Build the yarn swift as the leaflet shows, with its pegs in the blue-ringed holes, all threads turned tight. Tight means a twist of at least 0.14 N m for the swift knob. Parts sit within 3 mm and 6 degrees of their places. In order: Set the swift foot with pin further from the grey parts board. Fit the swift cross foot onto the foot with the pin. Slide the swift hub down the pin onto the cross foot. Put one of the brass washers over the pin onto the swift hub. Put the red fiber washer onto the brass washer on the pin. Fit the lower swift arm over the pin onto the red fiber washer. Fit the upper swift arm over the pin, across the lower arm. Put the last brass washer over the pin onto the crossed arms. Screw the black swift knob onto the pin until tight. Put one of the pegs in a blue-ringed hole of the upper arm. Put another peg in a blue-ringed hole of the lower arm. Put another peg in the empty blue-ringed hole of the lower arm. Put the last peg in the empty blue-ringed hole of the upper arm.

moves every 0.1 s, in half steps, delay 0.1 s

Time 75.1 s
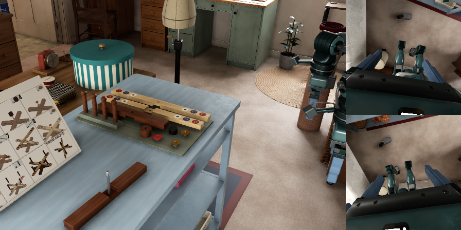C531 R615637494500600500544501590110e679595530 L603636421501600501543499590110e606595347

hold
R500496500 L500496500
R500488500e500488500 L500488500e500488500
R500476500e500474500 L500476500e500474500
R500466500e500464500 L500466500e500464500
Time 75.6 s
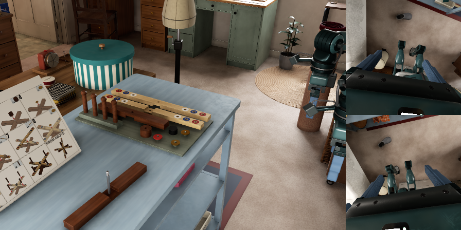C531 R615635494500600499544501590110e679594530 L603634421501600501543499590110e607594347

R500458500e500460500 L500458500e500460500
R500448500e499456497 L500448500e501456503
R500450500e499456497 L500450500e502456501
R500456500e500458500 L500456500e500458500
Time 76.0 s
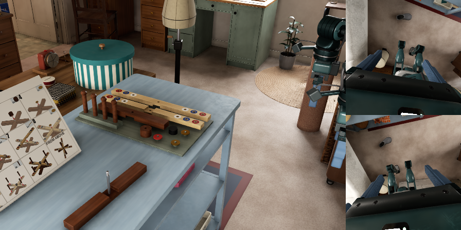C531 R615624494500600500544500590110e679585529 L603624421501600501543499590110e607585347

R500460500e500458500 L500460500e500458500
R500460500e500460500 L500460500e500460500
R500462500e500462500 L500462500e500462500
R500462500e500462500 L500462500e500462500
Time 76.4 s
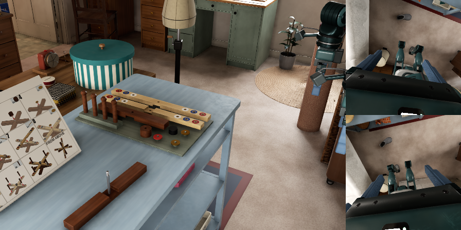C531 R615615494500600500544501590110e679576529 L603615421501600501543499590110e607576348

R500464500e499462502 L500464500e498462499
R500462500e499460502 L500462500e498460499
R500458500e500458500 L500458500e500458500
R500458500e500458500 L500458500e500458500
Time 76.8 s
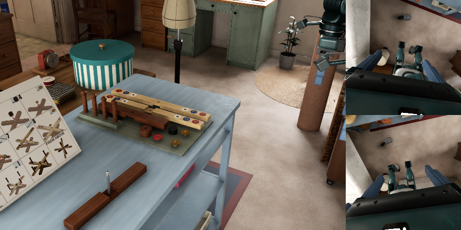C531 R615607494500600500544500590110e679567529 L603606421501600501543499590110e607567348

R500460500e500458500 L500460500e500458500
R500460500e500458500 L500460500e500458500
R500458500e500458500 L500458500e500458500
R500460500e500460500 L500460500e500460500
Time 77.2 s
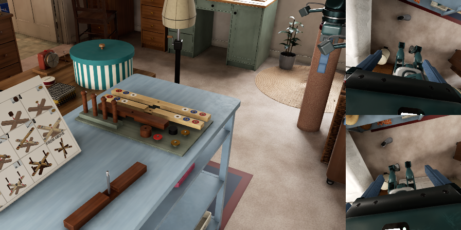C531 R615597494500600500544500590110e679558529 L603597421501600501543499590110e607558348

R500468500e501462503 L500468500e499462497
R500480500e501470503 L500480500e499470497
hold
hold
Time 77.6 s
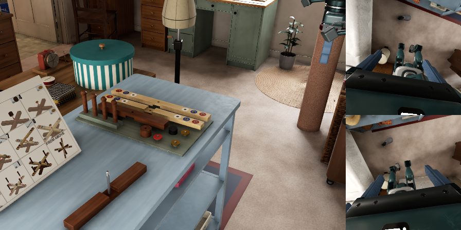C531 R615591494500600500544501590110e679550530 L603591421500600501543499590110e607550347

hold
hold
hold
R500498500 L500498500
B500499503
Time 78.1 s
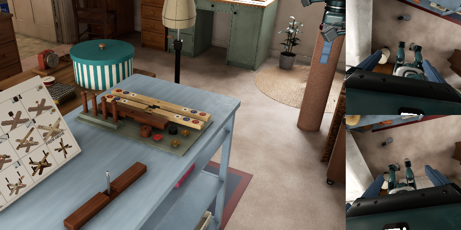C531 R615592494500600500544501590110e679549530 L603591421501600501543499590110e607550347

B501496509
B502492516
B504488523
B505485530
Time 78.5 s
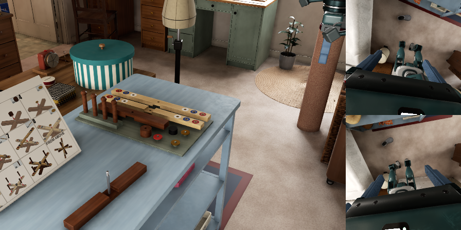C531 R613591494500600500540500591110e677549531 L603591421501600501540499592110e609550347

B505483537
B506480543
B507477548
B508474553
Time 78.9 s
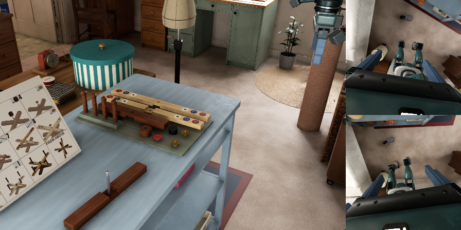C531 R606591492500600500529500596110e666549537 L605591419500600501529499596110e619550346

B509472559
B510470564
B511468567
B512466571
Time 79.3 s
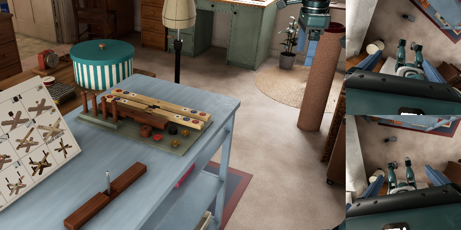C531 R596591489500600500511500599110e647549543 L609591416500600501510499599110e634550347

B512465573
B512464576
B513463579
B513462580
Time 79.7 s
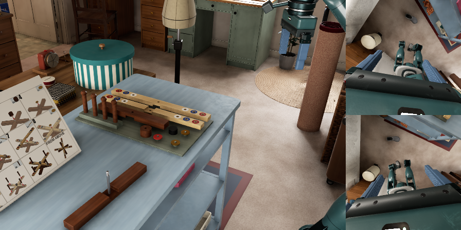C531 R584591482500600500488500599110e623549547 L613591414500600501488499599110e654550353

B513462580
B513462580
B514462580
B513463578
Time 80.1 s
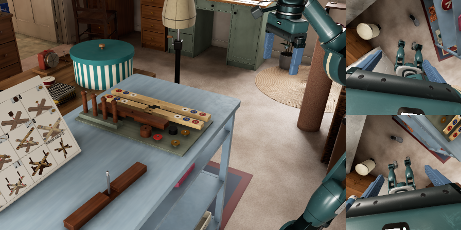C531 R574591472500600500464500593110e595549544 L619591414500600501464499593110e673550364

B512465576
B512466574
B512466571
B511468567
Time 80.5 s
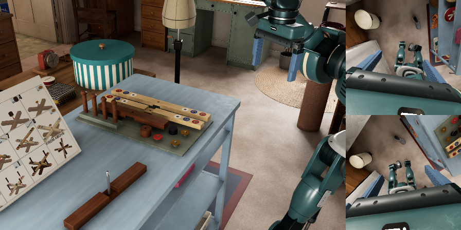C531 R567591460500600500444500583110e571549535 L624591414499600501443499582110e688550378

B510470563
B509472559
B508475553
B507477548
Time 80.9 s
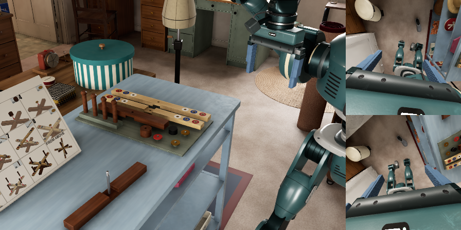C531 R563591450500600500429500571110e552549524 L628591415499600501429499570110e698550392

B506480542
B505483537
B504486529
B503489523
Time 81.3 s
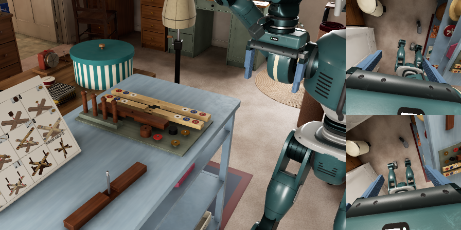C531 R562591443500600500421500561110e541549514 L630591416499600501421499561110e703550403

B502492516
B501496509
hold
hold
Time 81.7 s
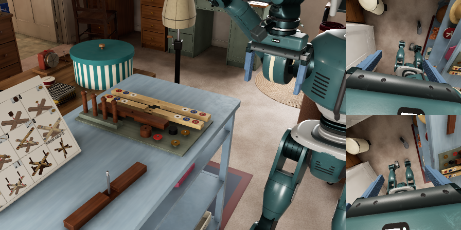C531 R561591440500600500418501558110e537549509 L631591416499600501418499557110e705550408

hold
hold
R483512504500516500460
R464524508500534500460
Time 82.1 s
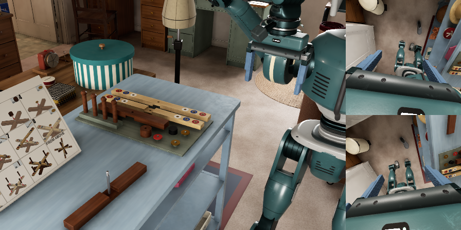C531 R561592440500600500419501559110e537549510 L631591416499600501418499557110e705550408

R445536516500550500460
R431544518500562500460e480514535
R424548519500568500500e482514536
R424550519499572502500e481516533
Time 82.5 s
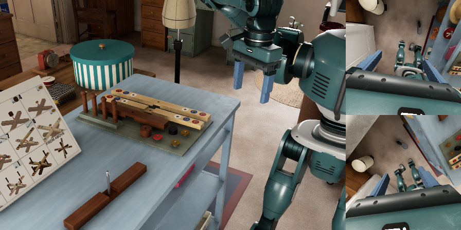C531 R548600444501600500450500586074e533552515 L631591416499600501418499557110e705550408

R425550518499572502500e473528527
R424550519500570500500e470538524
R424550519500572500500e468544523
R424550519500572500500e469546521
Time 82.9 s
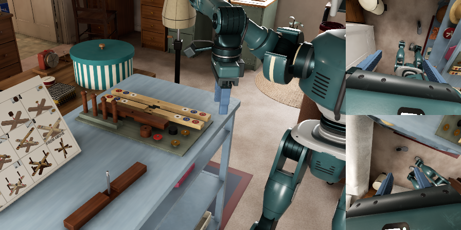C531 R532612448501600500501500600057e528558521 L631591416499600501418499557110e705550408

R424550519499572502500e470548520
R424550519499570502500e475544518
R425550518500570500500e478544515
R424550519500572500500e482542512
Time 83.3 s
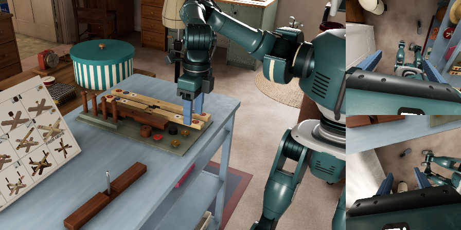C531 R515623452500600500553500585057e521568526 L631591416499600501418499557110e705550408

R424550519500572500500e483544510
R424550519499572502500e486536507
R424550519499570502500e489530504
R425550518499570502500e488536502
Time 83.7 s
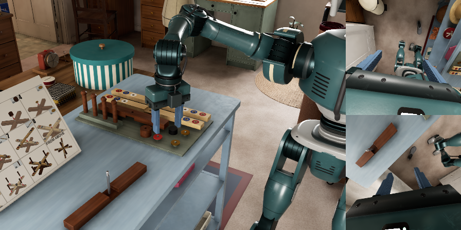C531 R498634456500600500590500544057e518577528 L631591416499600501418499557110e705550408

R424552519500572500500
R424552519500572500500
R425550518499570502500
R425550518499570502500
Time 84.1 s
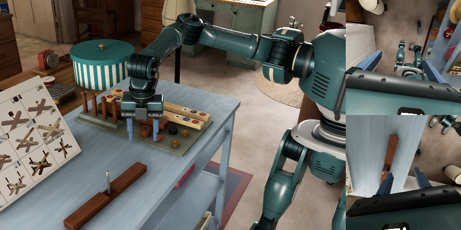C531 R481645460500600500600500491057e515584527 L631591416499600501418499557110e705550408

R436544516500568500500
R450536511500562500500
R464532508499538502500
R476532505
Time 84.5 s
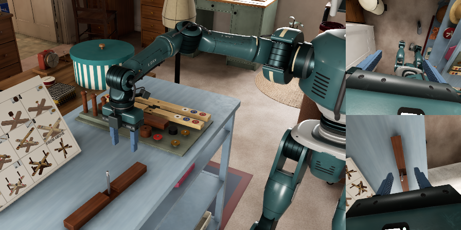C531 R468654464501600500584499446057e514589522 L631591416499600501418499557110e705550408

R488520503
hold
hold
R500500500500500500500
hold
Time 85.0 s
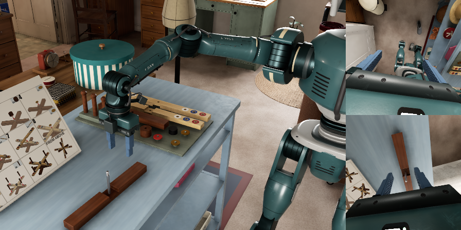C531 R466658464500600500583500445057e514591520 L631591416499600501418499557110e705550408

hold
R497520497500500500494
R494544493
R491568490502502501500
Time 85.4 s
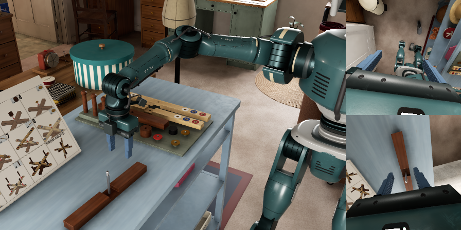C531 R466661464500600500583500444051e514592519 L631591416499600501418499557110e705550408

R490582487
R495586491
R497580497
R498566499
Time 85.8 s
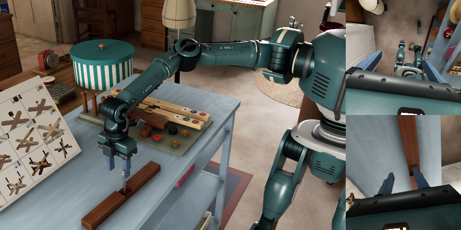C531 R464678462500600501583501444051e514600513 L631591416499600501418499557110e705550408

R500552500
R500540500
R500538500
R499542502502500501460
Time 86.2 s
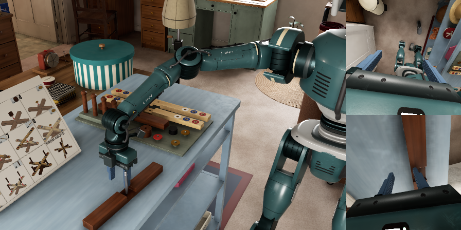C531 R464685462500600500583500444050e515606510 L632591417499600500418499557110e705550408

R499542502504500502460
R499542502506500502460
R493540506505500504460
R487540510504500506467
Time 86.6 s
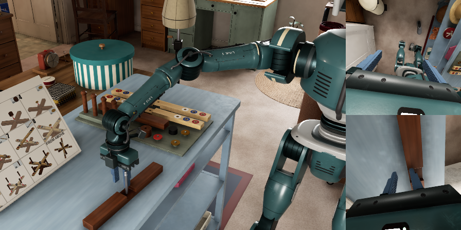C531 R466685460503600499583497444029e515607509 L633591417499600501418499557110e705550408

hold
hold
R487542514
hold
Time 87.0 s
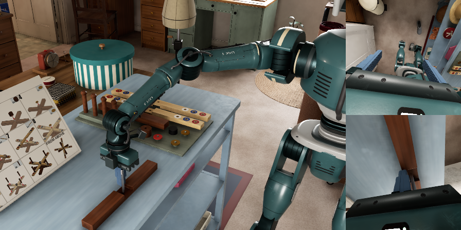C531 R465685460501600499583499444000e515607509 L633591416499600501418499557110e705550408

R487542514
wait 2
R487522514
R487502514
R494480513
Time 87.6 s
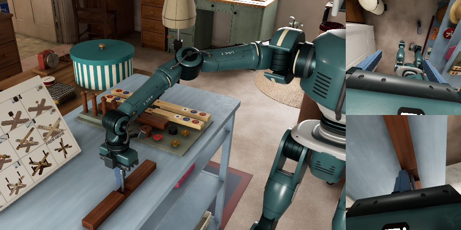C531 R465685461501600500583499444000e515607509 L632591416499600501418499557110e705550408

R505458509
R524454506501496503500
R538466508502492501500
R539478510500494500500
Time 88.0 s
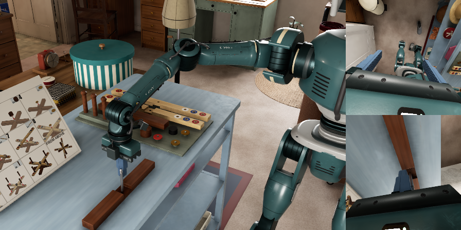C531 R468678463499600501584501446000e514601515 L631591416499600501418499557110e705550408

R534484508500496500540
R520490504500496500540
R506496502500498500540
R500500500501500498540
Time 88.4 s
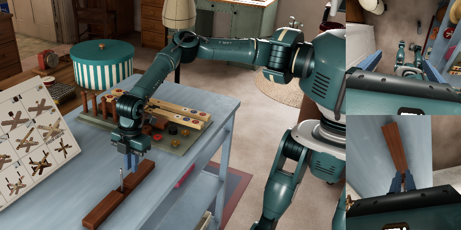C531 R474675464499600501586501449017e513597523 L631591416499600501418499557110e705550408

R500502500501500498535
hold
hold
hold
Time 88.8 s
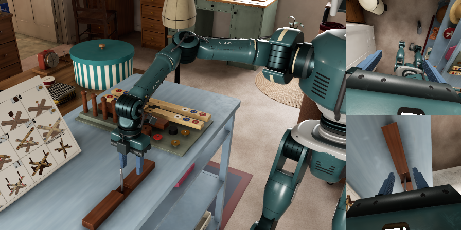C531 R474675464500600501586501449053e513597522 L631591416499600501418499557110e705550408

hold
hold
R496522505498496499500
R490544509498494499500
R492556508
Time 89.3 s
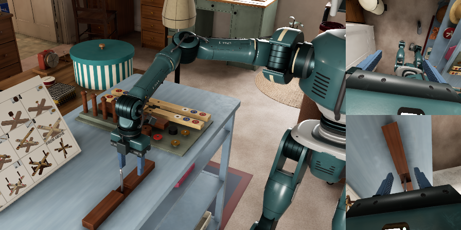C531 R473677465500600501586500449057e513598522 L631591416499600501418499557110e705550408

R497554501500498500500
R501546498
R501536498
R502520501
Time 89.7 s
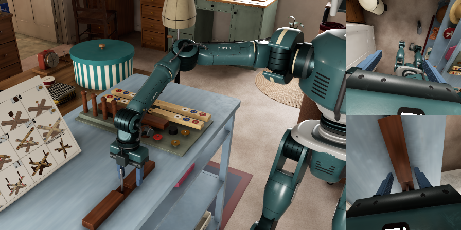C531 R472688465500600501587500451057e513604520 L631591416499600501418499557110e705550408

hold
R500500500
R498500499500500500460
R500500500500500500460
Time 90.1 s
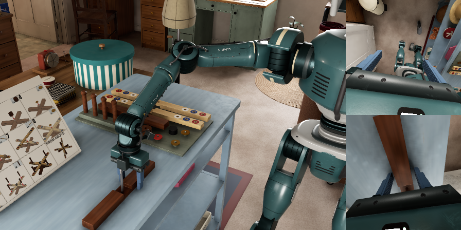C531 R472690465500600501587500451057e513605519 L631591416499600501418499557110e705550408

R500500500500500500460
R500500500500500500460
R500500500500500500490
R500500500500500500490
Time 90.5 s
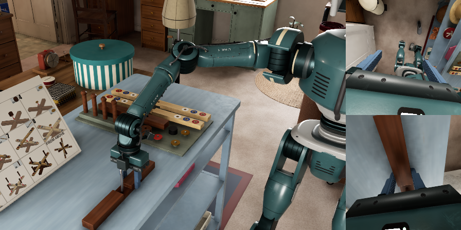C531 R472691465500600501587500451039e513605519 L631591416499600501418499557110e705550408

R500500500500500500490
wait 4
R501478503
R503458503500502500500
R508454508497510501500
R514466513499520502500
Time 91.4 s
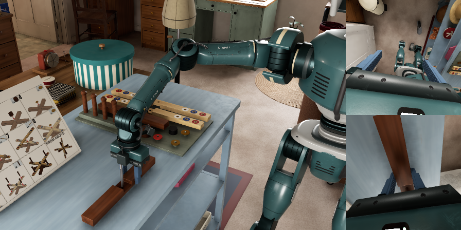C531 R473685466500600501587500450039e513603521 L631591416499600501418499557110e705550408

R515478515500528500500
R517486516500534500500
R519492517500534500500
R520494520498534499500
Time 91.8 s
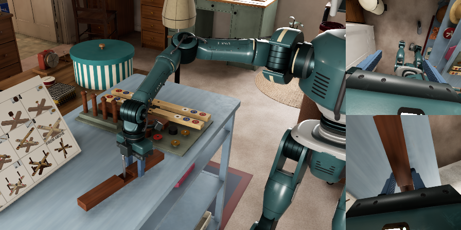C531 R476681470500600501573501432039e513600527 L631591416499600501418499557110e705550408

R522496520498536499500
R522496520500536500500
R522494520500534500500
R520496520499534502500
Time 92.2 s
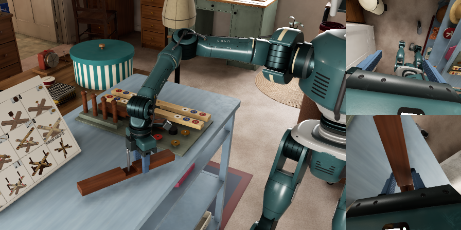C531 R481680474500600501552500415039e514599534 L631591416499600501418499557110e705550408

R520496520499534502500
R519496517500534500500
R514500513500532500500
R509504510500528500500
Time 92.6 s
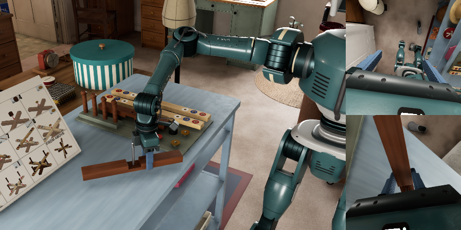C531 R485680478500600500528500404039e515599540 L631591416499600501418499557110e705550408

R509516510500516500500
R511526509
R508520506
hold
